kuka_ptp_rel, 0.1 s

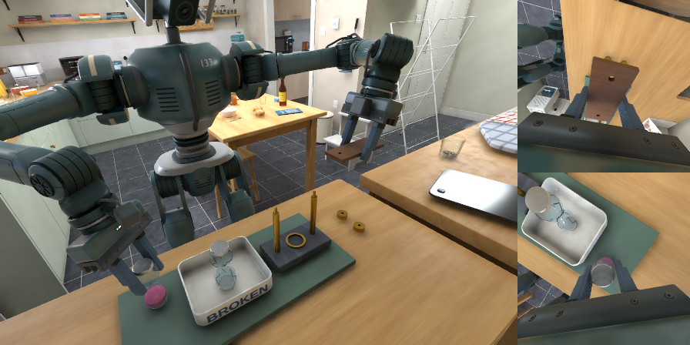R joints 86 50 -92 97 -92 67 -3, 524 -197 86, 21 25 -95, 77 -64 0, 39. L joints 102 61 -96 93 -68 83 -54, 485 280 184, 3 -34 -94, 100 9 0, 51. Torso joints 425. Base. Camera 875 -125 437, -80 34 -49, 42 90 -7

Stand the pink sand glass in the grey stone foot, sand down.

R: PTP_REL {A1 0.85, A2 0.10, A3 0.48, A4 0.21, A5 0.64, A6 1.05, A7 0.07}
R: GRIP(36.0)
L: PTP_REL {A1 0.01, A2 0.05, A3 0.00, A4 0.06, A5 0.00, A6 -0.01, A7 0.00}
L: GRIP(46.6)
